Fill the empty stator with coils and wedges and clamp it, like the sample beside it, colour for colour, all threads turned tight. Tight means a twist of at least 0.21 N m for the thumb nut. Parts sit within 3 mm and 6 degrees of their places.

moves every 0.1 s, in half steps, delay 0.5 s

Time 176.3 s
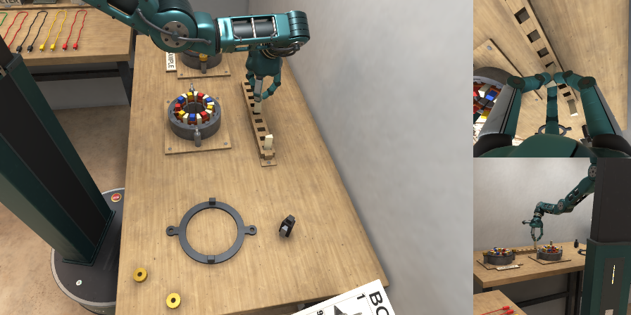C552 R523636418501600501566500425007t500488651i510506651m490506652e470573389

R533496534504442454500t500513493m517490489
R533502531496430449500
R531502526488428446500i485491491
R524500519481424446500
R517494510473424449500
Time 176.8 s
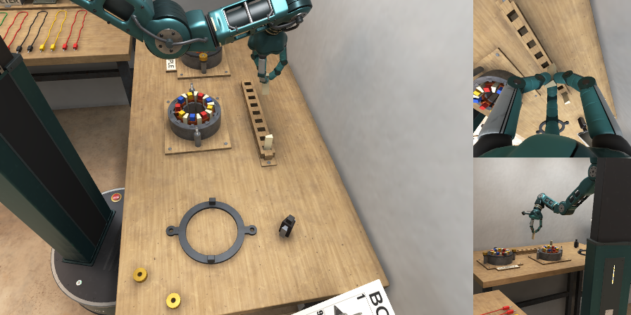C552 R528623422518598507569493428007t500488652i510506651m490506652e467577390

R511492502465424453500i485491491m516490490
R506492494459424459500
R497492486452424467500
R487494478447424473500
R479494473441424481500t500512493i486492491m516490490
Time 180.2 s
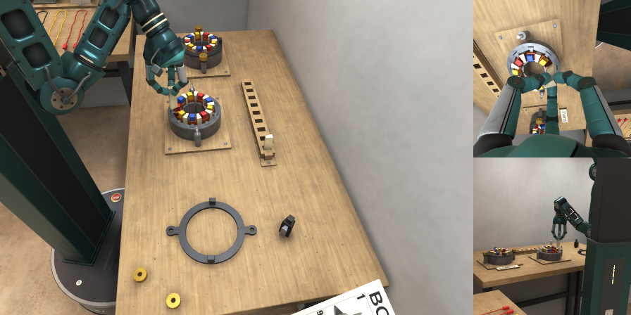C552 R462624403500600500414500551007t500488651i510506651m490506652e407604375

R500522500i485490490m517488488
R502512501i485490490m517488488
R507504504i485490490m517488488
R510500506i485490490m517488488
R511500504i485490490m517488488
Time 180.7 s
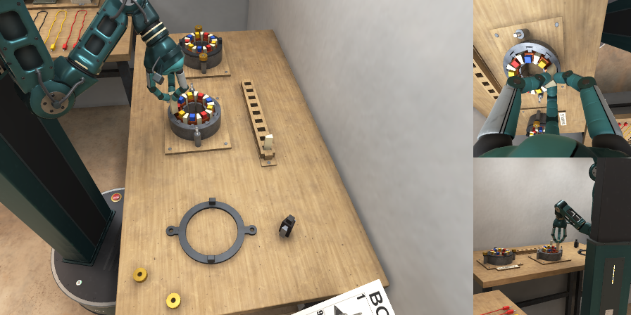C552 R462630403502600501412501548007t500488651i510506651m490506652e403604371

R510500503i485490490m517488488
R507502504i485490490m517488488
R503504502i485490490m517488488
R502508501m517488488
R498516499m517488488
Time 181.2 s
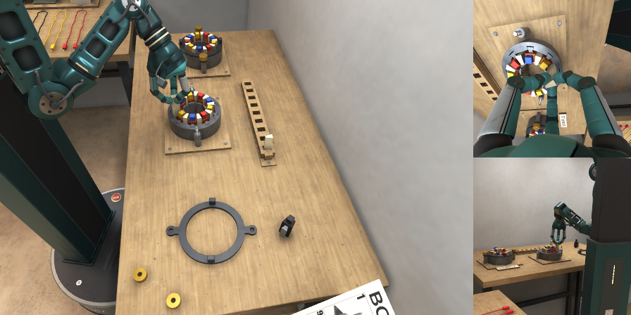C552 R463632404502600501412501548007t500488651i510506651m490506652e403604371

R497520498m517487488
R497524498m517487488
R498524499499500502500i485490491m517487488
R500520500i485490491m517487488
R500512500t500511494i488493493m513490491
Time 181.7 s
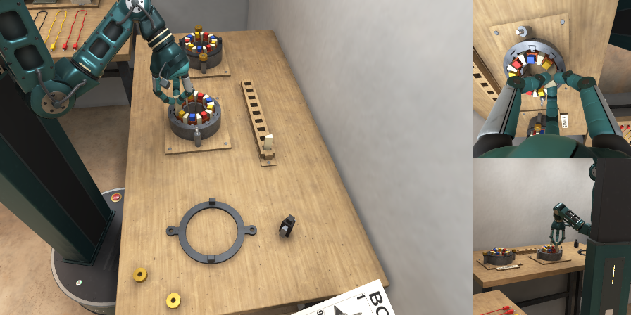C552 R464634404502600501412501548007t500488651i510506651m490506652e404604371

R500506500t500504498i496497498m505497498
Rt500499500i501500500m499500500
Rt500499500i501501500
Rt500498500i501501500m498501500
Rt500498500i502501500m498501500
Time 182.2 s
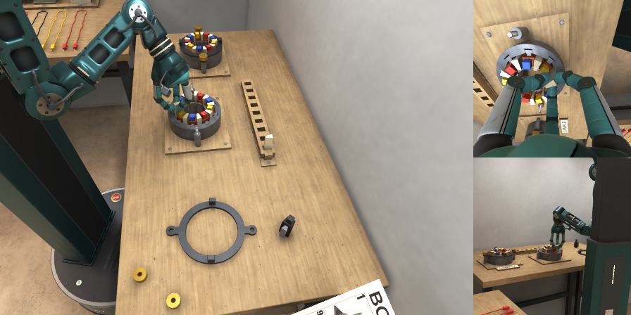C552 R464639404501600500412501548007t500488651i510506651m490506652e402604370

Rt500494500i505503500m494503500
Rt500494500i505503500m493504500
Ri505503500m495503500
hold
hold
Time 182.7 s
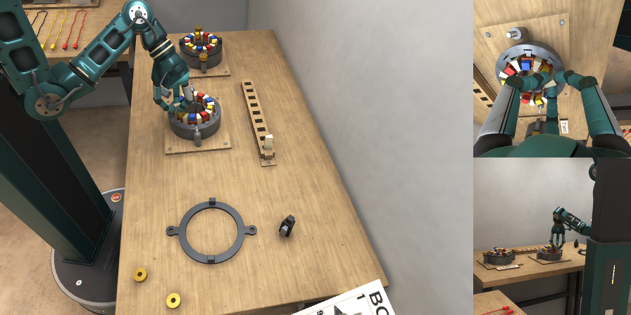C552 R464640404501600501412501548012t500485652i512507652m488507652e402604370

hold
Ri500500501
hold
hold
R500490500
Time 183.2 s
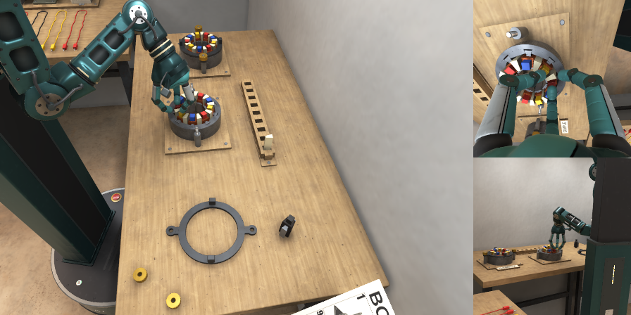C552 R464640404501600501412501548025t500479652i518510652m482510652e402604370

R500482500
R500478500
R500478500500502500500
R511486497500508500500
R523494493500518500500
R543496486500532500500
R564494478499546502500
R590492470499562502500
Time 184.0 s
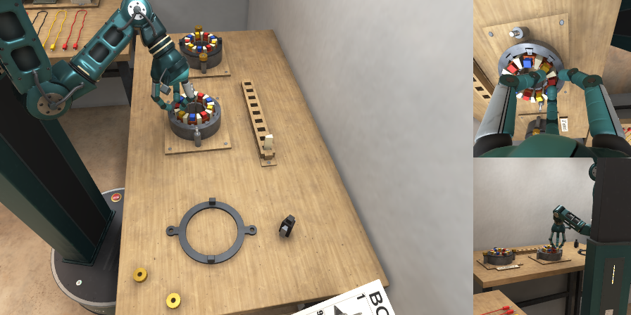C552 R464636404501600501412501548025t500479652i518510653m482510652e403604371

R609492465500572500500
R620492463499574497500
R625494463500568496500
R628498462500564493500
R626502461501560494500
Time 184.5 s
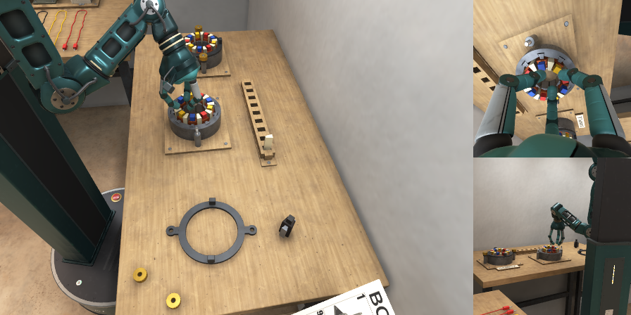C552 R474634400501600500429500570025t500479652i518510653m482510652e415603380

R615506464502560497500
R602508466503558499500
R575510473501550503500
R548508478500540504500
R524506487500528504500
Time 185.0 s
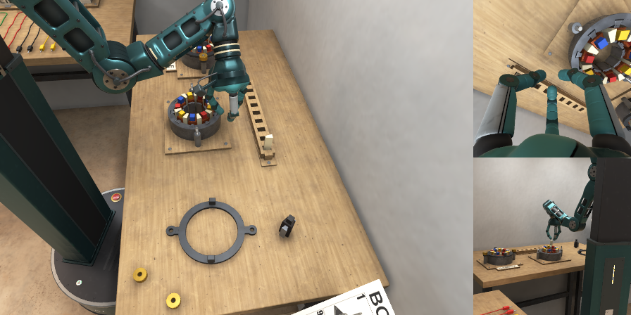C552 R507633391503600500484500599025t500479652i518510653m482510652e446593387

R511502493500516504500
R504500498501508503500
R501500498
hold
hold
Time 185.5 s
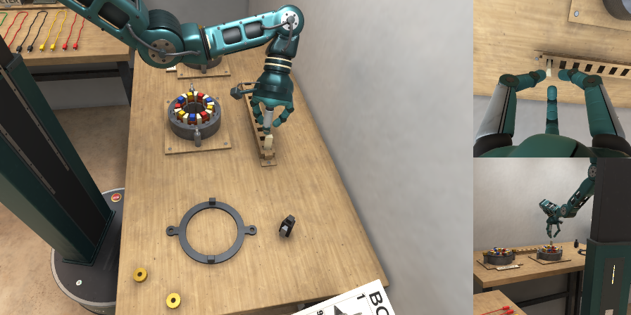C552 R528635383501600500529500596025t500479652i518510653m482510652e468576386

hold
R500506500
R499512502500502500500
R499522502500504500500
R499532502498506499500
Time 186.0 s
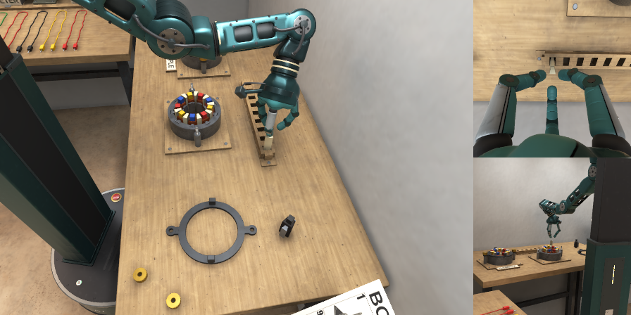C552 R529635382500600500534500594025t500479652i518510653m482510652e470574386

R500536500
R500534500t500502501i497498500m502499501
R500526500t500507501i495497500m506496501
R500516500t500504500m504498500
R500508500t500506500i495497500m505497500
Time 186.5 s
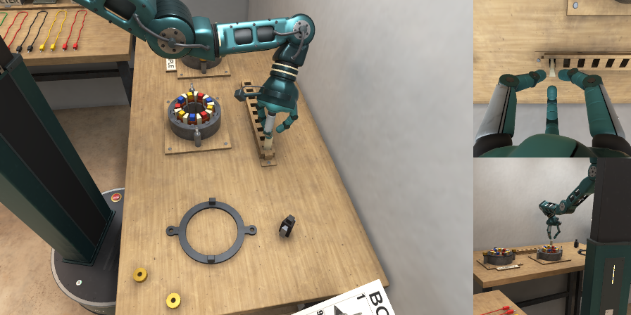C552 R528640383500600500537500593025t500479652i518510653m482510652e471574387

Rt500504499i495497498m505497498
Rt500512495i486492492m514492492
Rt500502499i497498499m503498499
R500498500t500507496i490494495m509495495
R500486500t500512493i484491490m515491491
